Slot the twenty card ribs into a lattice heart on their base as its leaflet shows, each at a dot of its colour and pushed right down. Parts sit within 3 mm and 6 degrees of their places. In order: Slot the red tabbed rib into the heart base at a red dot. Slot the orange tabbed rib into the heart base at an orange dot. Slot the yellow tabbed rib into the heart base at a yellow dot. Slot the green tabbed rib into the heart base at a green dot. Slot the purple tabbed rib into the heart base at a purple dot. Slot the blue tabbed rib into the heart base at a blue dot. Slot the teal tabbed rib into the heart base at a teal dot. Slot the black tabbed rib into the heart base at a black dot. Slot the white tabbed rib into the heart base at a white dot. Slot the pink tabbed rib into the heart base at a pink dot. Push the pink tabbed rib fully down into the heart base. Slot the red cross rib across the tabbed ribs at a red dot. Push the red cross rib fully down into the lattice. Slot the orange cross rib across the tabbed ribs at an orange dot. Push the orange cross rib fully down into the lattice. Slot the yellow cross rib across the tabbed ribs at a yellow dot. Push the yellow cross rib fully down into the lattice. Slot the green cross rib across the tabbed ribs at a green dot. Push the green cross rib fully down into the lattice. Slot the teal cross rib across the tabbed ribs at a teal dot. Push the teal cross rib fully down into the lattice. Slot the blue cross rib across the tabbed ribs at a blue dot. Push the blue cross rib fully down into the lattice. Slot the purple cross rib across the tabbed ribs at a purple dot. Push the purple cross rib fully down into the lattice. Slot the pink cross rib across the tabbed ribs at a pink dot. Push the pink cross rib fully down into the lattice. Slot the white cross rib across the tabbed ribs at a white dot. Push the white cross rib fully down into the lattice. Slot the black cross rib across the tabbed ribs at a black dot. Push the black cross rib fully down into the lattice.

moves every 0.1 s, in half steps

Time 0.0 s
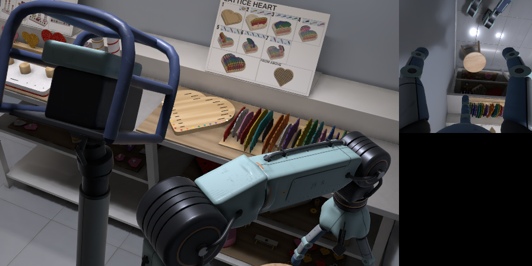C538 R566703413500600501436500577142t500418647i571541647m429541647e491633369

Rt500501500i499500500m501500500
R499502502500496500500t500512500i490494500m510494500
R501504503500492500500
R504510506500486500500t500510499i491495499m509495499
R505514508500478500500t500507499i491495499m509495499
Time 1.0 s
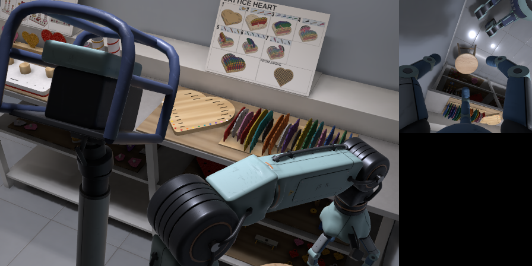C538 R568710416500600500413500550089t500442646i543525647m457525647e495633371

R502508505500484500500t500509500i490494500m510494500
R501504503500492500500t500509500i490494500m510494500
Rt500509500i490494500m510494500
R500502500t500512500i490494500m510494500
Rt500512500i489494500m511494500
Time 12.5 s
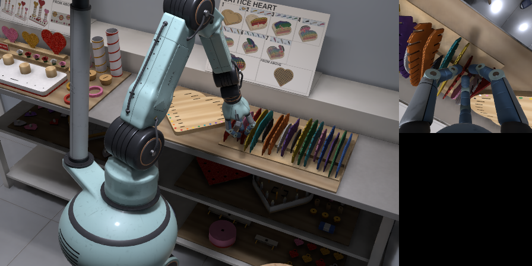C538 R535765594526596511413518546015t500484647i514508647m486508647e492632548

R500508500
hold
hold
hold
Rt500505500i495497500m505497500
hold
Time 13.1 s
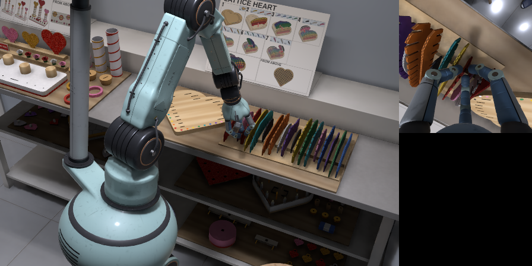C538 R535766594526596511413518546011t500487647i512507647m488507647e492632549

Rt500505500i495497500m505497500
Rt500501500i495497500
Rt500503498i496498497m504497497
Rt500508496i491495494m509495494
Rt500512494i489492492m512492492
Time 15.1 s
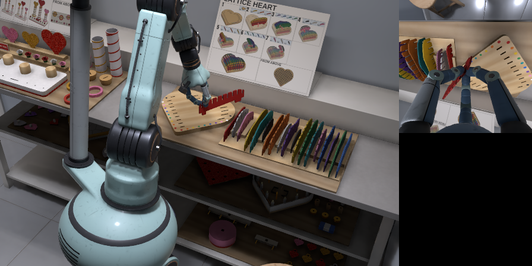C538 R499744608524597501449512585001t500489646i506505645m494505645e475624544

R419506534505534504500
R422514533504534501500
R440530524504526501500
R467554515503514503500
R490560505501506503500
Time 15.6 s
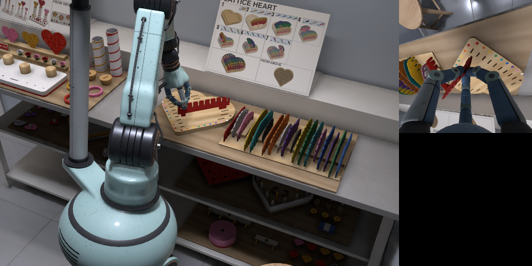C538 R484753614523597497469510595001t500489646i506505645m494505645e471628555

R500548500
R501532498
R500518500
R500508500
hold
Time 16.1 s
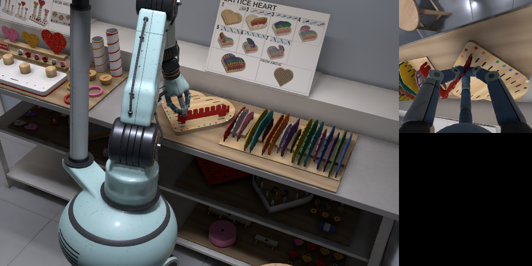C538 R484759614523597498469510595001t500489646i506505645m494505645e472632560

hold
R500500500
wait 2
R496506500
R493512502501500498500
R494516500
R498518499
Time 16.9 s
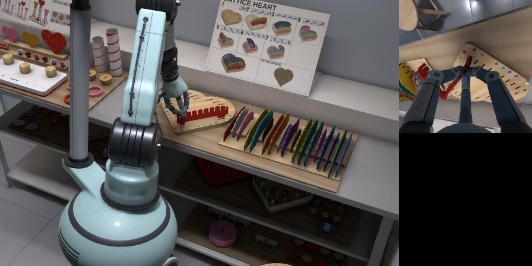C538 R483761614523597498469509595001t500489646i506505645m494505645e471633562

R500518500
R500518500
R500514500
R500510500
hold
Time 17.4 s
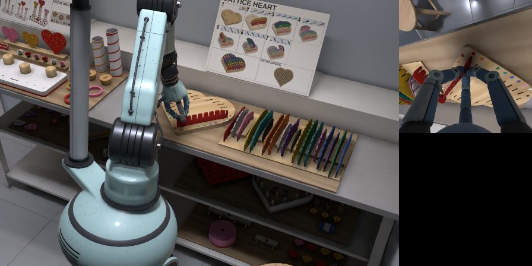C538 R483766615523597498470509595001t500489646i506505645m494505645e471635564

hold
hold
Rt500505498i494496497m506496497
Rt500501500i499500500m501500500
Rt500498500i502501500m498501500
Rt500496499i504502499m496502499
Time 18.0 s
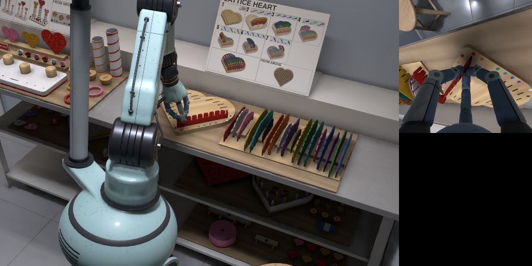C538 R483766614523597498470509595003t500488647i507506646m493506646e471635564

hold
Rt500498500i502501500m498501500
Ri503501501m497501501
Ri503501501m497501501
R500492500i503501501
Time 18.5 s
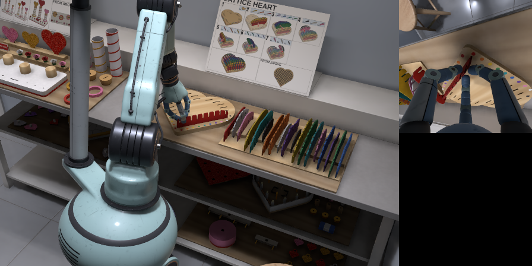C538 R483765614523597498470509595013t500485646i512508646m488508646e471635564

R500476500
R500454500m499500501
R502432501500498500500
R526434495499492502500
R564456483499484504500
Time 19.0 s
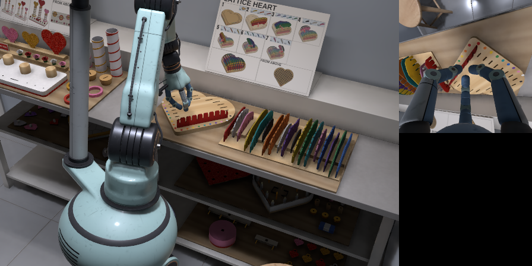C538 R487751614522597499465509593015t500485647i513508646m487508647e471628555

R592482477497476507500
R601494476497472507500
R606498474497472507500
R604500473495472507500
R604502473495472507500
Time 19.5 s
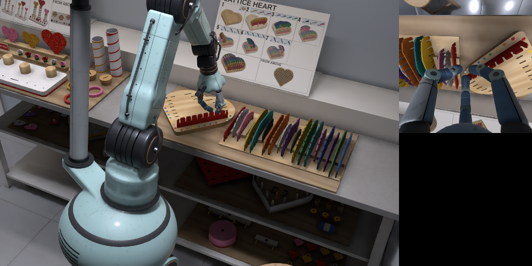C538 R515750607515599501442508581015t500484647i513508646m487508647e481627548

R603502475495472507500
R606500474496470505500
R606500474496470505500
R603500475494472504500
R603502475494472504500
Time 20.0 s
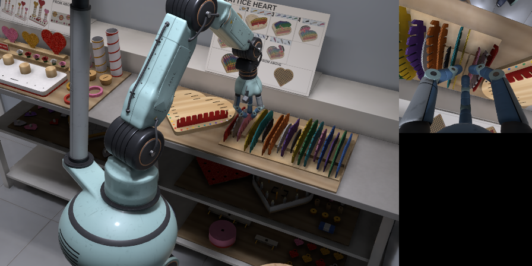C538 R544750600508600500422506562015t500484647i513508646m487508647e494632548

R599502475494472504500
R596500476494474504500
R581504479495478502500
R555512484497484501500
R529514492498492499500
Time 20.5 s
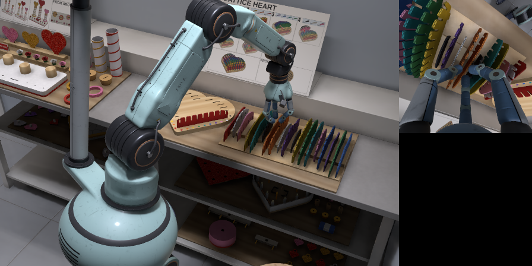C538 R565752595505600498411505545015t500484647i513508646m487508647e506640549

R513512499498496499500
R504508501
hold
hold
hold
R500510500
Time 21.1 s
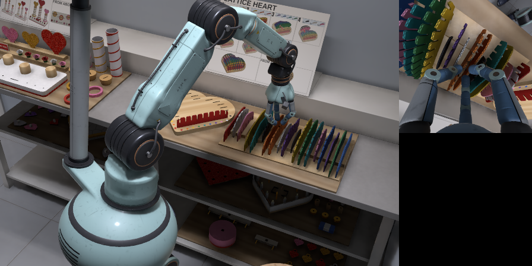C538 R566753595505600497410506544015t500484647i513508646m487508647e507642550

R499522502
R499532502502500501500
R499536502
R500532500
R500522500
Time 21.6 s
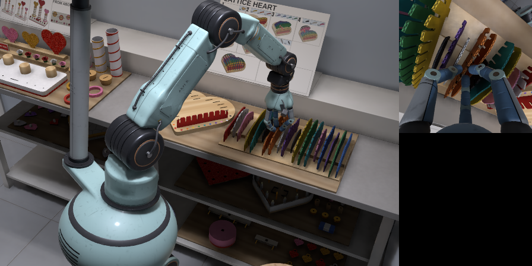C538 R566760595505600498410505544015t500484647i513508646m487508647e510645552

R500514500
R500510500
hold
hold
hold
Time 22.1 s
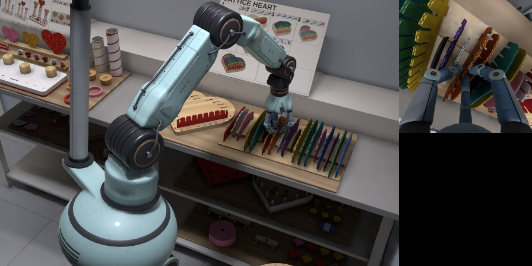C538 R566763595505600498410505544015t500484647i513508646m487508647e511646553

Rt500505500i497497501m505497500
hold
Rt500505500i496497500m505497500
Rt500501500i494497500m505497500
Rt500502499i497498498m503498498
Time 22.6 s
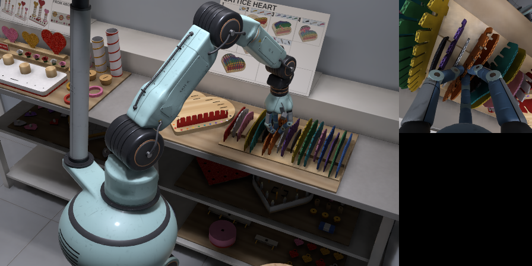C538 R566763595505600498410505544006t500488647i510506648m491506648e511646553

Rt500506497i493496496m507495495
Rt500510495i489493492m511493492
Rt500512494i488492492m512492492
R500492500
R500480500i489492492m512492492
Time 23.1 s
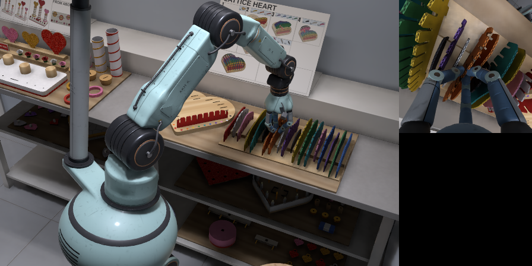C538 R566763595505600498410505544001t500490646i506505646m494505646e510646553

R500460500
R500436500
R495418502500502500500
R485410507500504500500
R461424518498512499500
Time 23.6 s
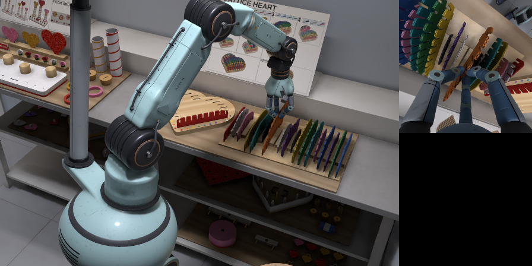C538 R564745596505600498411506545001t500490646i506505645m494505646e504638548

R432452532498522499500
R414480540498528499500
R407496542500530500500
R405500541500532500500
R408500540499532502500
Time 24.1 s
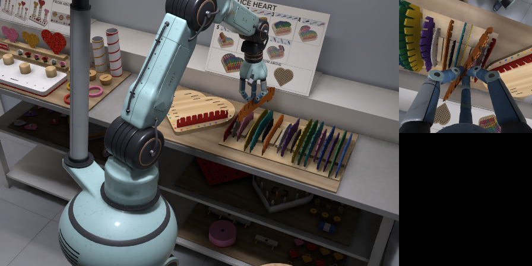C538 R542739606506600496426507567001t500490646i506505645m494505646e492632549

R407500542499530502500
R407500542500530500500
R407500542500532500500
R407500542499532502500
R407502544499530502500
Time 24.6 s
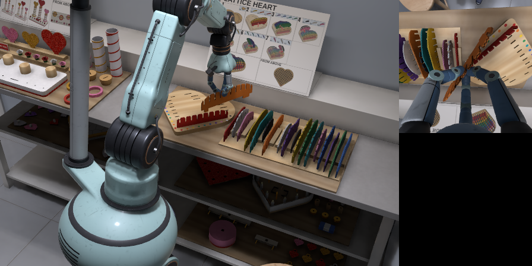C538 R516738617504600494449508585001t500490646i506505645m494505646e484631553

R407506542499530502500
R423520535499526502500
R443544526500520500500
R467562515500512500500
R485568505
